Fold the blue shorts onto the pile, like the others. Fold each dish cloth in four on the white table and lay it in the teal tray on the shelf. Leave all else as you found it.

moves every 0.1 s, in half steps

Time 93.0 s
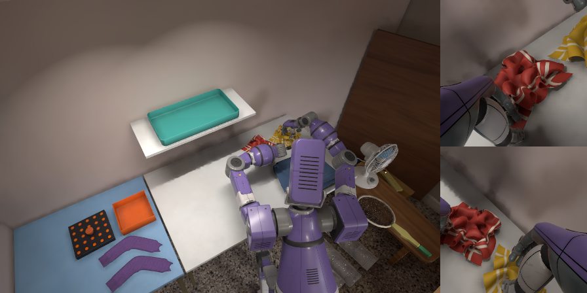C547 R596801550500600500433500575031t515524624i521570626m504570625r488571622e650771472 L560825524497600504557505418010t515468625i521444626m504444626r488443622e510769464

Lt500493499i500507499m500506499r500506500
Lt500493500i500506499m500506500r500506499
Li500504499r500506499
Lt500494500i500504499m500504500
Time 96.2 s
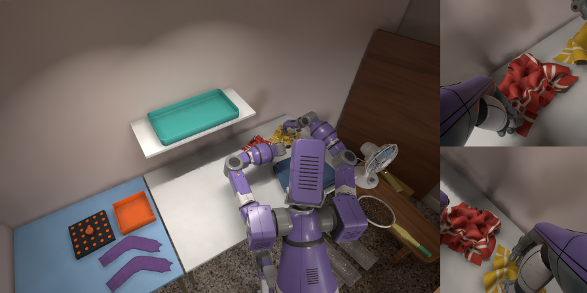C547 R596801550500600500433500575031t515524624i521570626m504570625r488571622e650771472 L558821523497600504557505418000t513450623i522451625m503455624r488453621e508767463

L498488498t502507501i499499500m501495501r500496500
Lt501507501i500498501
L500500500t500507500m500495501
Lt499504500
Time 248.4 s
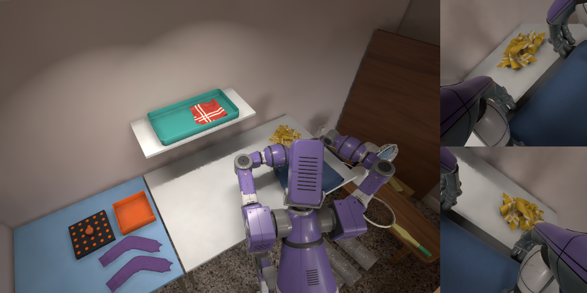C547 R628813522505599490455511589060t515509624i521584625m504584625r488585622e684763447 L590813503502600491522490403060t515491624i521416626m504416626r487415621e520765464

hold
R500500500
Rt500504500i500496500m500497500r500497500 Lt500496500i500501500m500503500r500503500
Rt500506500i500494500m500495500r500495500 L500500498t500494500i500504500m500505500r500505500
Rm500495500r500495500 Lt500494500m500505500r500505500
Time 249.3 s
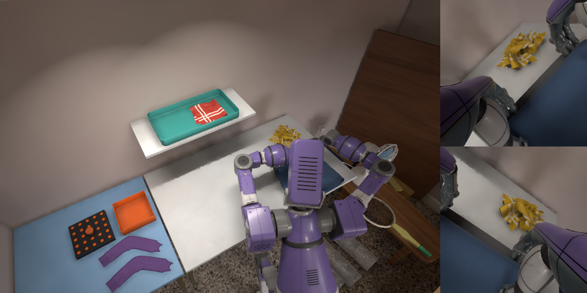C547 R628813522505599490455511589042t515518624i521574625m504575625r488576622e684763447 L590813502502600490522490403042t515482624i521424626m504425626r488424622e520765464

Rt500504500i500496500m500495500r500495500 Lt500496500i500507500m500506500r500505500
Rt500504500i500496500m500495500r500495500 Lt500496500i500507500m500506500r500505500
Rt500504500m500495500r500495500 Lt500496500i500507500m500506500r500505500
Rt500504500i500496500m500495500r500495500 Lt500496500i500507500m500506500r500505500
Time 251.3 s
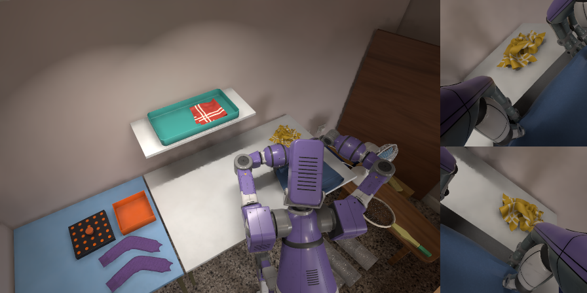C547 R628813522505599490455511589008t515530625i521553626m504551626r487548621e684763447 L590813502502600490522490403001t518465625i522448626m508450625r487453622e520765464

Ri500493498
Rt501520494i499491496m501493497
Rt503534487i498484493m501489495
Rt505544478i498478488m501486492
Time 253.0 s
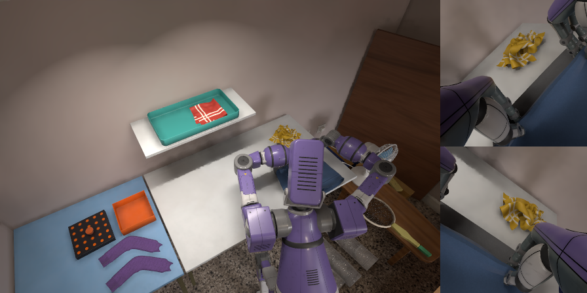C547 R629813521504599490455511589003t515534625i521552626m504551627r487548622e685763446 L590813501502600490522490403001t518465624i522448626m508450625r487453622e520765464

R502502498
R502502498 L500500496
hold
R502500498
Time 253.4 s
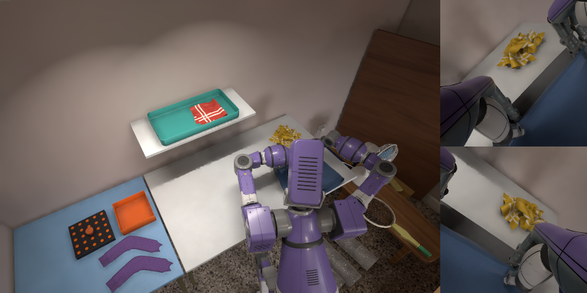C547 R629813521504599490455510589003t515534625i521552626m504551627r487548622e685763446 L590813501502600490522490403001t518465624i522448626m508450625r487453622e520765464

L502502498
R502500498 L502502496
R502502498
R502502498
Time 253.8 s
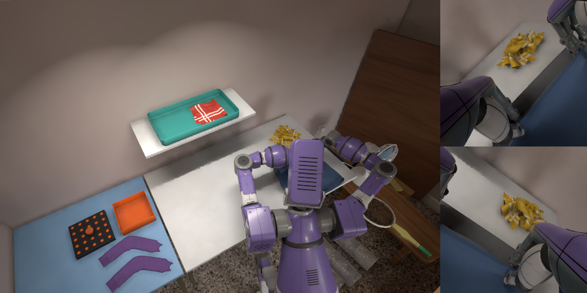C547 R629813520504599490455511589003t515534625i521552626m504551627r487548622e686763446 L590813501502600491522490403001t518465624i522448626m508450625r487453622e520765464

R502502498 L500500498
hold
hold
L500502498
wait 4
R500492502 L500492500
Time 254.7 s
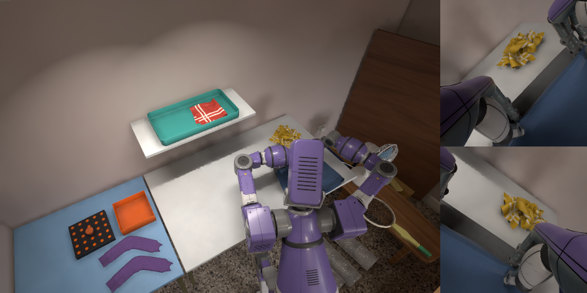C547 R629813520504599490455511589003t515534625i521552626m504551627r487548622e686763446 L590813500502600490522490403001t518465624i522448626m508450625r487453622e520765464

R500482504 L498482502
R498478506 L496480506
R495482508 L495482508
R493486515 L493486513
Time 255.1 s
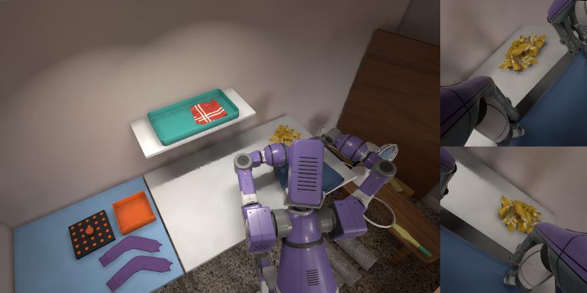C547 R629809522504599490455511589002t515534625i521551626m504551627r487548622e685762446 L589809502502600490522490403001t518465624i522448626m508450625r487453622e520764464

R491488519 L491488517
R491492521 L489492521
R489498521 L489496521
R489504519 L489502521
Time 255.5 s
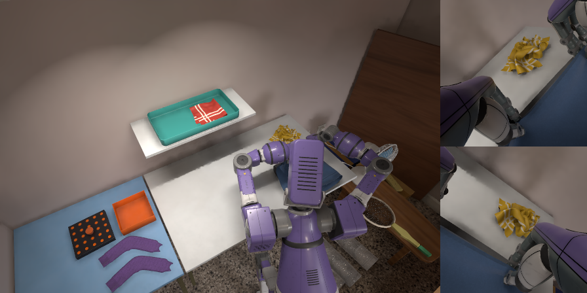C547 R627808525504599490455511589002t515534625i521551626m504551627r487548622e682761450 L588808505502599490522490403001t518465624i522448626m508450626r487453622e520763464

R489506519 L489506519
R491508517 L489510517
R493510515 L493512513
R497516510 L495516510
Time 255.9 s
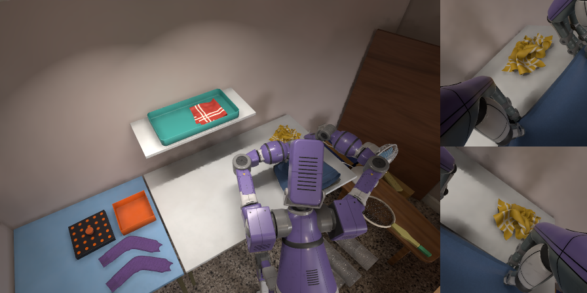C547 R625810529504599490455511589002t515534625i521551626m504551627r487548622e679762453 L586810509502599490522490403001t518465624i522448626m508450626r487453622e519765464

R499520508 L497518508
R498514504
R498504502 L498504502
hold
hold
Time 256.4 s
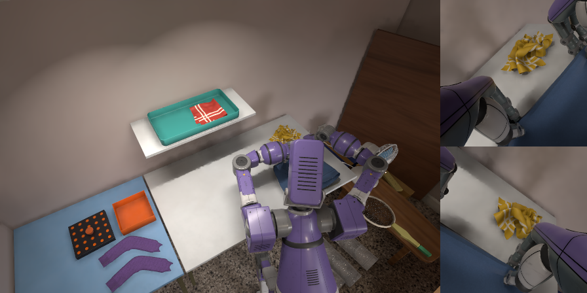C547 R625812530504599490455511589002t515534625i521551626m504551627r487548622e679763453 L585812510502600490522490403001t518465624i522448626m508450626r487453622e518766464

R500500502t505541480i497475488 Lt502462481i497525488
R498498504t503530488i498485493m501493495r500506501 L498498504t500473488i498514494m496505496r499494501
R498498506t500506497i500505499m500509498r500514501 Lt498495497i500497499m497491499r500486501
R498498506t500490499i500514499m500517499r499521500 L496496504t497512500i500483500m498483500r499478500
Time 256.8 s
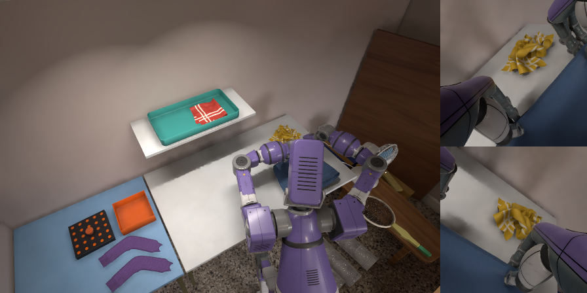C547 R624812530504599490455511589004t515534625i519553626m504553626r487553623e678763454 L585812510502600490522490403002t517464624i521446626m505447626r487447623e518766464

R498496504t500486500i503519500m500516499r500516500 L496496504t498516501i500480499m499480500r500483500
R498496504t500484500i502520499m500516499r501508499 L498496504t498518501i500481498m498483500r501492499
R498496504t500493500i501511500m500508500r501506499 L498498504t499508500i500491499m499492500r501494499
R498498504t500499500i500502500 L498498504t500501500i500499500m500499500
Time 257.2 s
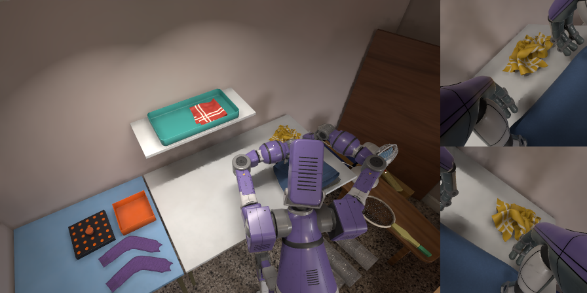C547 R624811531505599490455511589039t515520624i522574625m504573625r488570622e677763454 L584811511502600490522490403040t515481624i521425625m504426625r488430622e518766464

R496498504 L498496504
R496498504m500499500 L498496504
R496496504 L498498504i500501500
R498496504 L498498504
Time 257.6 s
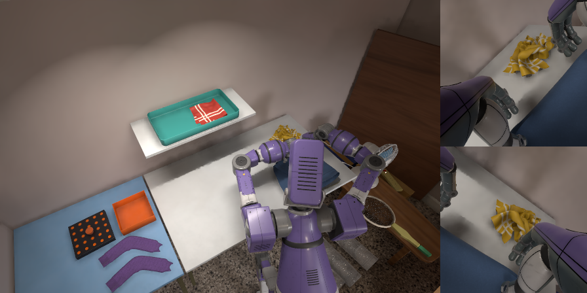C547 R623811532505599490455511589036t515521624i521572626m504572625r488572621e676762455 L584811512502600490522490403036t515479625i521427625m504428625r488428621e518765464

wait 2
L500500500
hold
R500496502 L500496500e502490500
R498474504e494482502 L498474504500502500500e500478498
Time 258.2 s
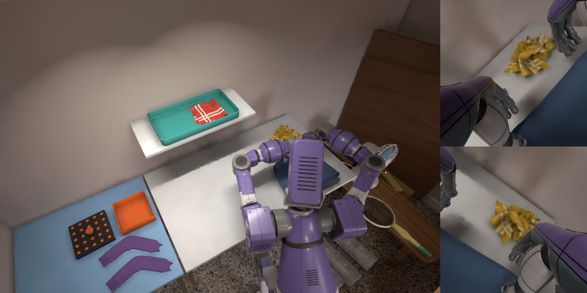C547 R623810533505599490455511589036t515521624i521572626m504572625r488572621e676762455 L584810512502600490522490403036t515479625i521428625m504428625r488428621e518765464

R495452508502502500500 L496450506502504500500
R491444511504506502500 L494440506504514500500
R489452513506510502500 L494448506506526500500
R485460517508512503500 L494454504508532499500
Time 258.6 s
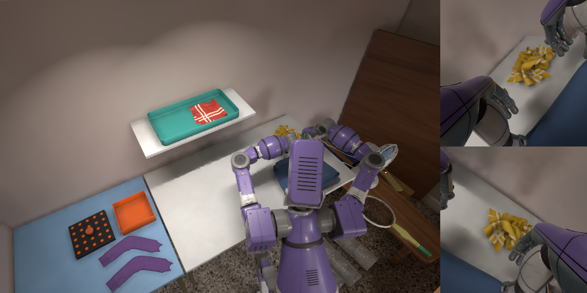C547 R622800535503600493458508591036t515521624i521572626m504572625r488572621e674758456 L583800514501600493512493401036t515479625i521428625m504428625r488428621e516760463

R481468519508512503500 L494460502510532501500
R478476522508512503500 L494466500510532501500
R476482522508512503500 L496474498508530499500
R485490513506508502500 L498486500506520500500
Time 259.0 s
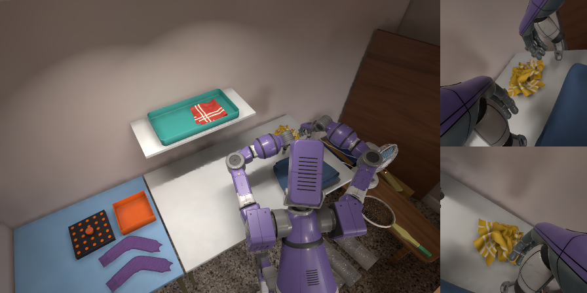C547 R617795539500600498466502594036t515521624i521572626m504572625r488572621e671756458 L582792514500600499489499401036t515479625i521428625m504428625r488428621e510758461

hold
L500500500
hold
hold
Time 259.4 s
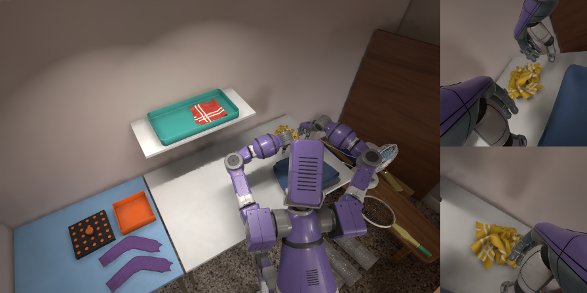C547 R616794540500600500468500595036t515521624i521572626m504572625r488572621e670755458 L582792514500600501486501401036t515479625i521428625m504428625r488428621e509758461

hold
R483510517500488500500 L496502500500504500500
R466518535500476502500 L492506501500510500500
R459526541500470502500 L488508501498512500500
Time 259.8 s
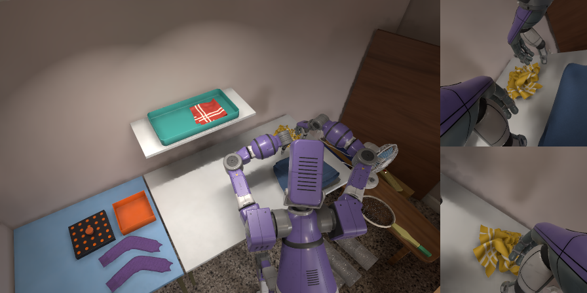C547 R612797544500600499457500590036t515521624i521572626m504572625r488572621e667757461 L581792514500600501481501402036t515479625i521428625m504428625r488428621e508759460

R465530537502470500500 L488510501498512500500e479502493
R472534528502470500500 L488510501500512500500
R474536524502472502500 L488510501500512500500
R478544522502474502500 L488512501500514500500
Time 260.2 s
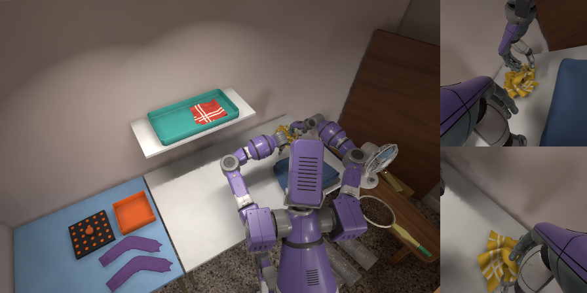C547 R606804550499600500439499579036t515521624i521572626m504572625r488572621e658762467 L578795514500600500473500404036t515479625i521428625m504428625r488428621e504760459

R480550522502476500500 L486514503500516500500
R485556517500478500500 L484516503500518500500
R489560511500480500500e475530510 L486518503500518500500
R494562506500486500500 L484520505500520500500
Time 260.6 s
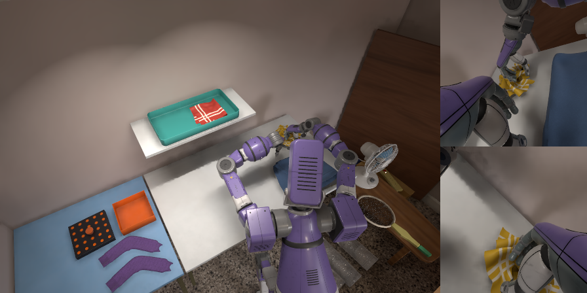C547 R603816553499600500428499569036t515521624i521572626m504572625r488572621e651769470 L575798515500600501460500408036t515479625i521428625m504428625r488428621e500763458

R498554502 L486522505500520500500
R500536500 L490516503500514498500
hold
R500500500 L500500500500502500500
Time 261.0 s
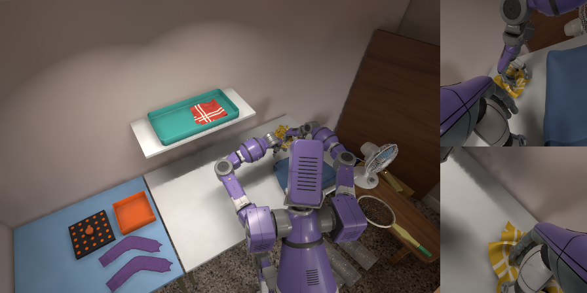C547 R603822553499600500427499568036t515521624i521572626m504572625r488572621e651773471 L573801516500600501453501412036t515479625i521428625m504428625r488428621e497766457

hold
hold
R498508500502500502500
R498514500
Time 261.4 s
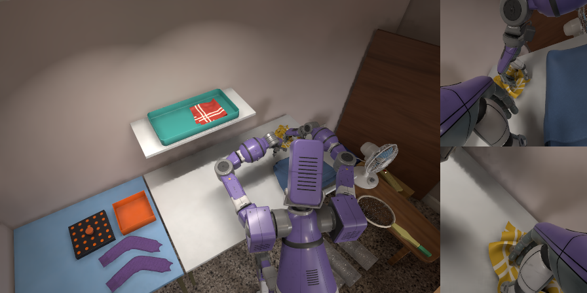C547 R603822553499600501427499568036t515521624i521572626m504572625r488572621e651774471 L573801516500600501452501412036t515479625i521428625m504428625r488428621e497766457

R500518500
R500518500
R500514500
R500508500500500500500r500501501
hold
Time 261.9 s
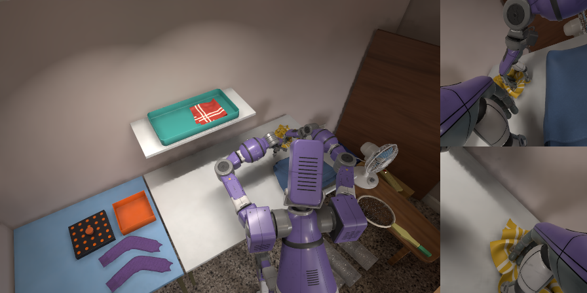C547 R602825554498600502427497568036t515521624i521572625m504572625r488572621e651775470 L573800516500600501453501412036t515479625i521428625m504428625r488428621e497766457

Rt500501500r500502501
Ri500499500r500501501
Rt500505500i500495500m500495500r500496500
Rr500495500
Rt500505500i500494500r500495500
Rt500505500i500494500m500495500r500495500
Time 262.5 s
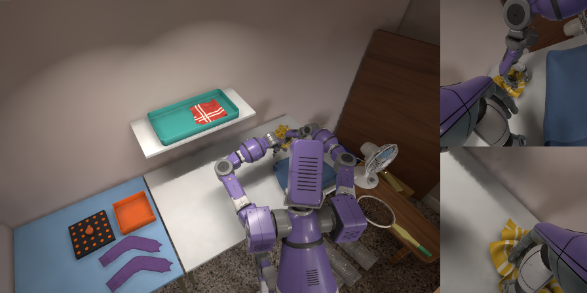C547 R602825554498600502427497568028t515524624i521567626m504567625r488567621e651775470 L573801516500600501453501412036t515479625i521428625m504428625r488428621e497766457

Rt500505500i500494500m500495500r500495500
Rt500505500i500494500r500495500
Rt500505500i500494500m500495500r500495500
Rt500505500i500494500m500495500r500495500
